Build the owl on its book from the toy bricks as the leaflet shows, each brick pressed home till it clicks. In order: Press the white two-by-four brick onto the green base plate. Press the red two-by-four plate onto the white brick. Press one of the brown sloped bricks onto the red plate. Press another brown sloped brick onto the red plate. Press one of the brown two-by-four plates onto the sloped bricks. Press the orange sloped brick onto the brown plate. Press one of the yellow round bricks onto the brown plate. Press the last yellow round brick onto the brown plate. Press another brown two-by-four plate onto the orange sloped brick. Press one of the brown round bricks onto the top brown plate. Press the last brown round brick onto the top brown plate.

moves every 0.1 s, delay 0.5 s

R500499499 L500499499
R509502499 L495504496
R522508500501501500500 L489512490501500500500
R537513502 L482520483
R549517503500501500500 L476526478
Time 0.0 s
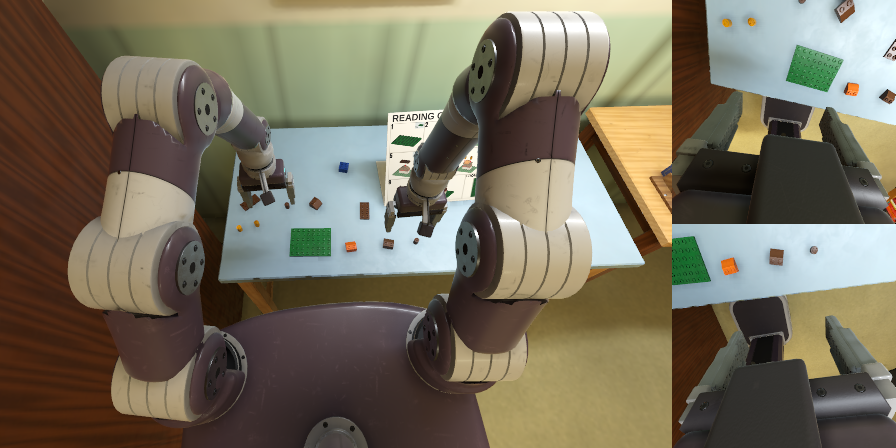C562 R544668344500600500600500509094e543546317 L459670362500600499600500509094e455558320

R555519503500502499500 L473530476
R556520502500502499500 L473530475
R557520502500502499500 L476526477
R557519502501502498500 L482519484
R557520502501502498500 L489511490
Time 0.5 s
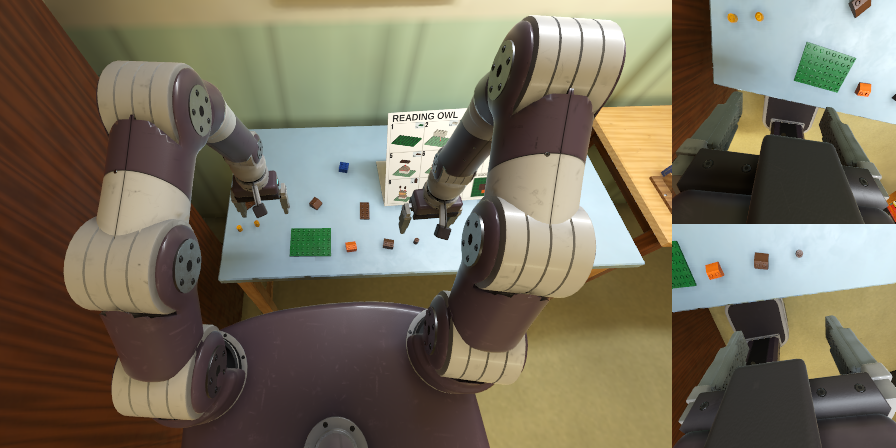C562 R559673345499600500600501508094e553551321 L452679356500600500600500509094e450561322

R557520503
R557519503500502499500 L499500498
R557520502
R556520503500502498500
R556520503
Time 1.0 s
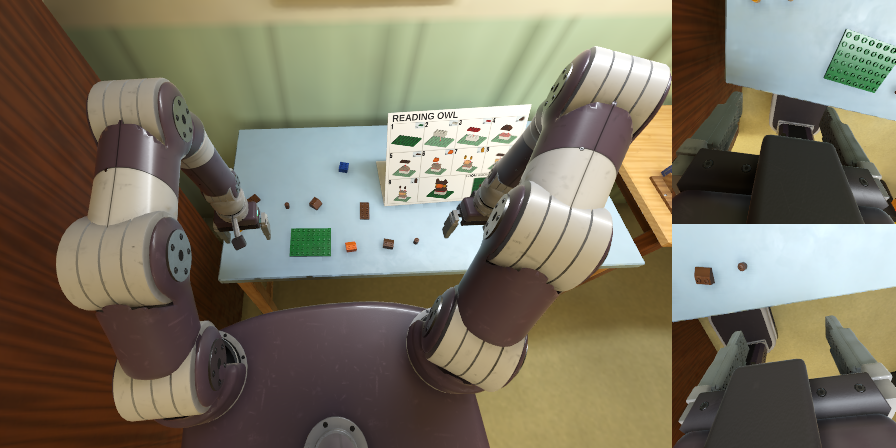C562 R592686346499600500600501504094e575563324 L441691347500600500600500509094e443568325

R556519503501502498500
R556519503
R548516502500502499500
R535511501
R521506500
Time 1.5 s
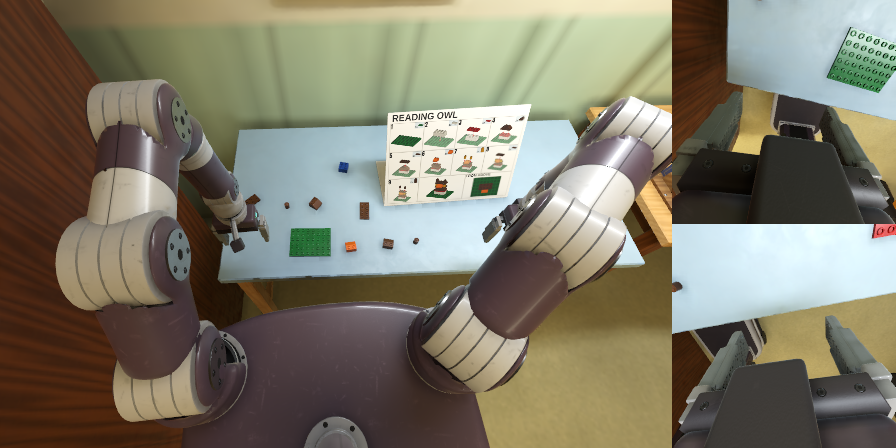C562 R619696347499600500600501501094e593579322 L441691347500600500600500509094e442568325

R508502500501500498500
hold
hold
hold
hold
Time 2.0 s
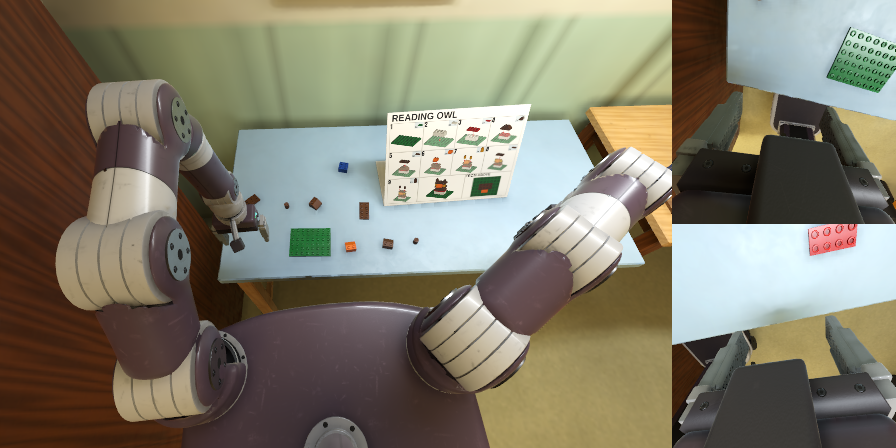C562 R641704348499600499600501499094e603596319 L440691347500600500600500509094e442568325

R500498499
R499497499 L499499498
hold
hold
hold
R490489503500494500500 L482505493
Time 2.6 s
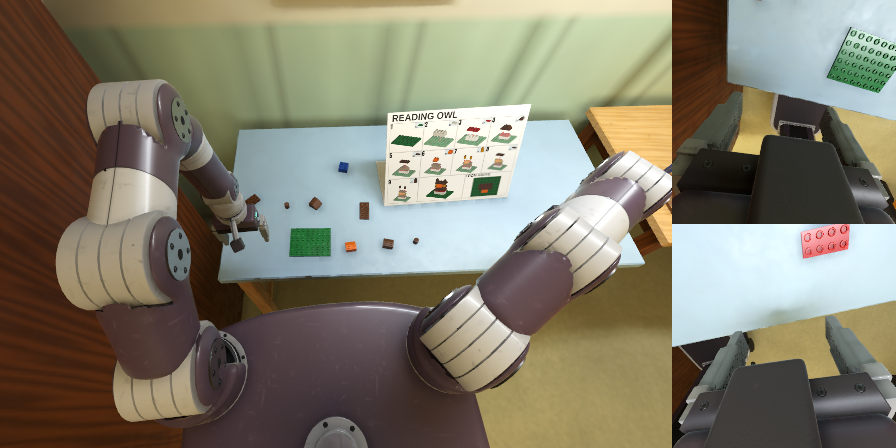C562 R642704348500600500600500499094e603596319 L440691347500600500600500509094e442568325

R480477507500487500500 L466511487
R470466510500480500500 L465512487
R464461512500476500500 L472509490
R462458514500475500500 L485505493
R463459514499475501500 L495501497
R463459514499474501500
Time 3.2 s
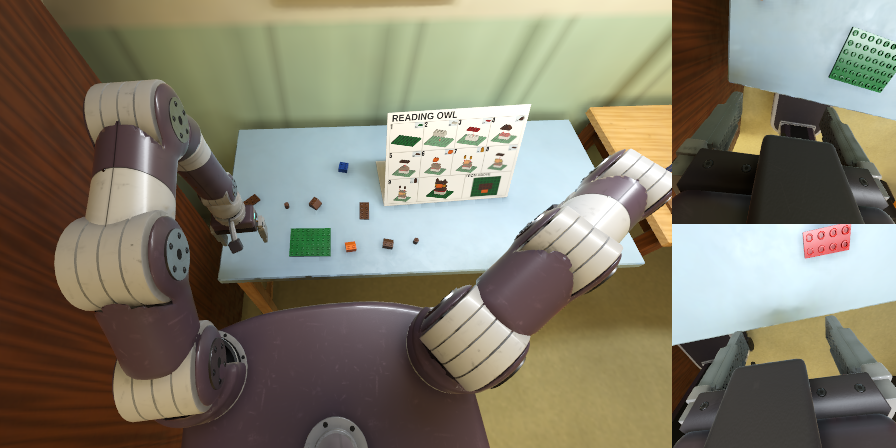C562 R639701349500600500600500505094e600590320 L435693345500600500600500509094e435569325

R462459514500474501500
R461459513500475501500
R461458513500475501500
R461459514500474501500
R462464514499474501500 L500499499
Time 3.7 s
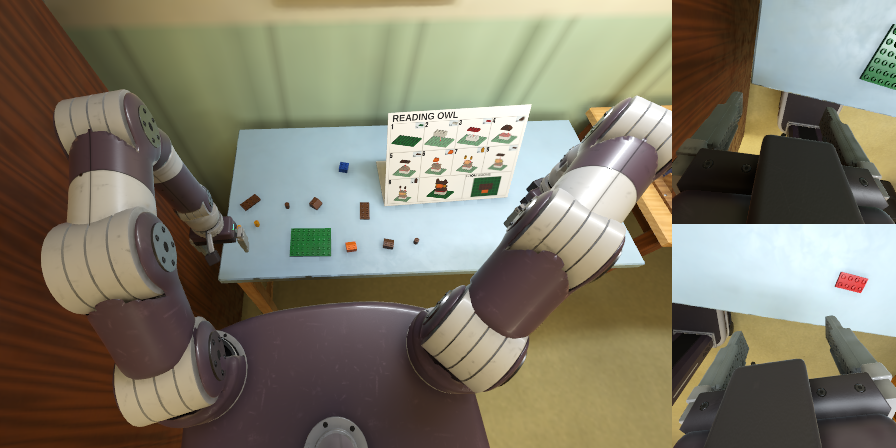C562 R619678358501600500586499552094e587569323 L427696342500600500600500509094e431571324

R470481511499480501500
R482497506500488501500
R492503502500494501500
hold
hold
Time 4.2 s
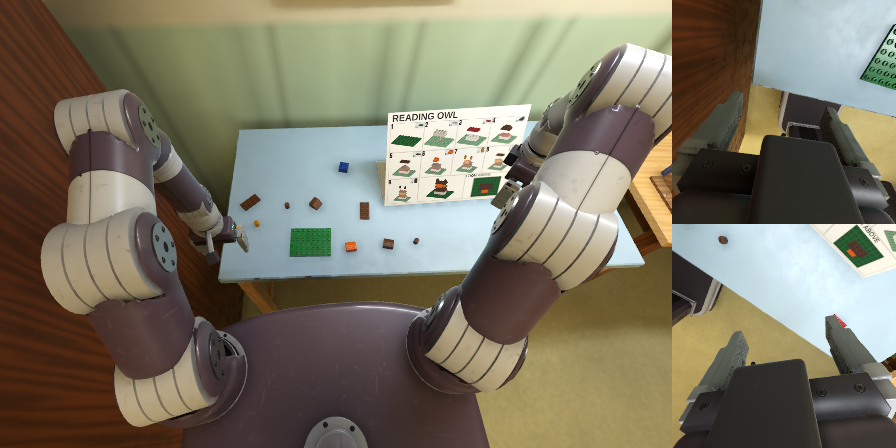C562 R599657366501600500552499585094e571554321 L427696342500600500600500509094e431571324

hold
hold
hold
B501499500
B506494500
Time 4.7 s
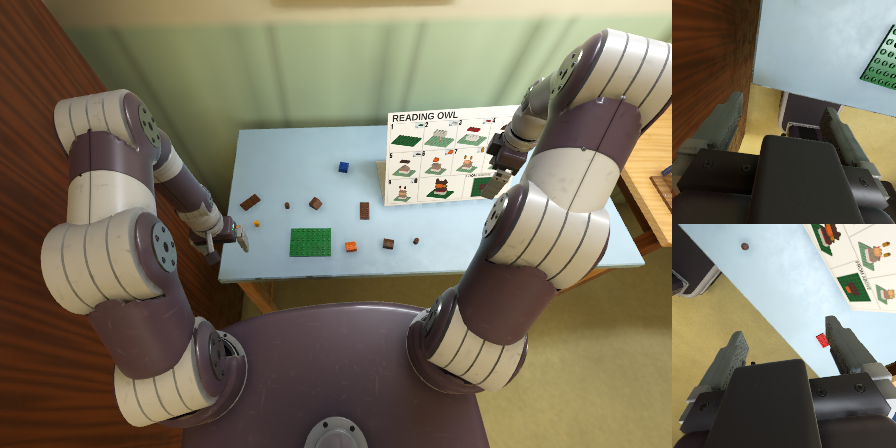C562 R594657368500600500542500591094e569554322 L427696341500600500600500509094e431571324

B512487500
B518481500
B524475500
B529469500
B534464500
B538459500
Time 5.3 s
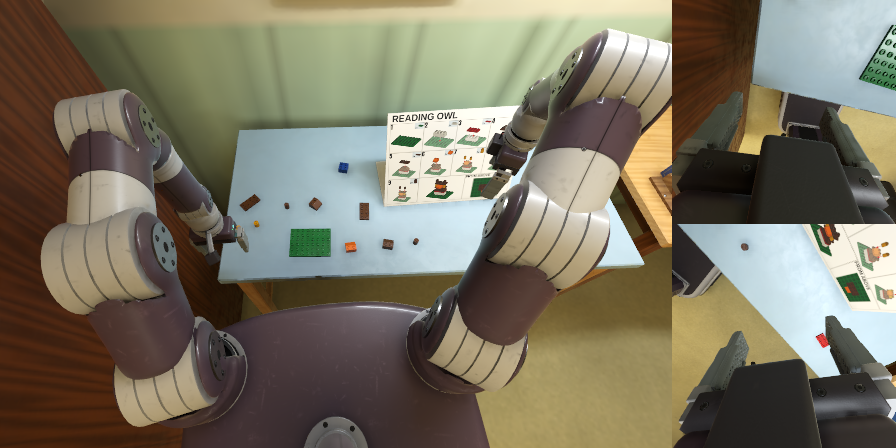C561 R595656369500600500542500591094e571554324 L427696342500600500600500509094e433571327

B542455500
R501500500 B544453500
B546451500
B547450500
B548449500
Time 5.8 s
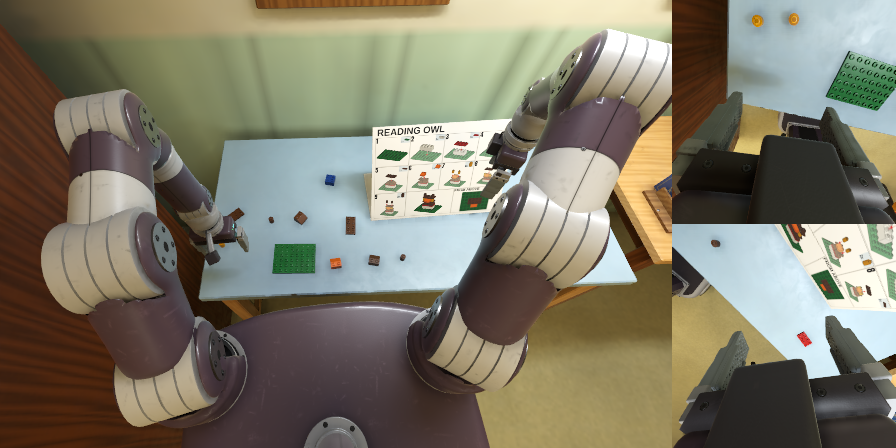C561 R594657369500600500542500591094e572554325 L427696342500600500600500509094e434571327

B547450500
B546451500
B543454500
B540458500
B537462500
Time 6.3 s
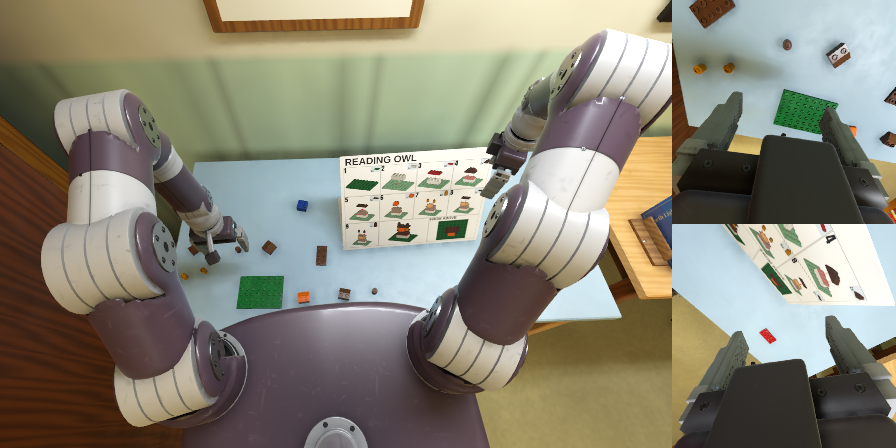C562 R594657368500600500542500591094e569554322 L427696341500600500600500509094e431571324

B533465500
B527471500
B522477500
B516483500
B509490500
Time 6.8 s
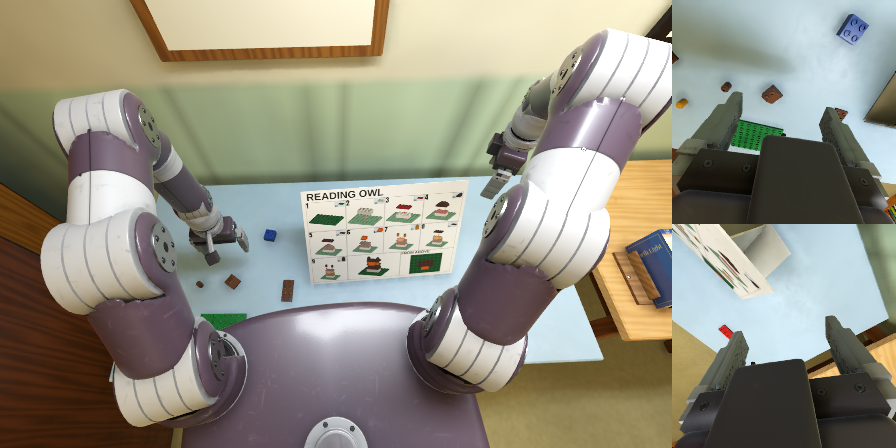C562 R594657368500600500542500591094e570554323 L426696341500600500600500509094e432571326

hold
hold
hold
hold
hold
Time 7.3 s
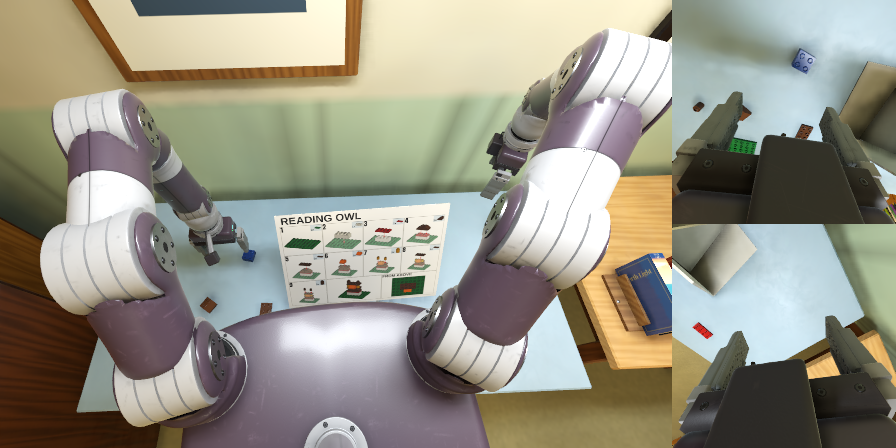C562 R594657368500600500542500591094e568554321 L426696341500600500600500509094e430571323

hold
hold
hold
R491510507500497500460 L485499500
R483522517500494500500 L469499502
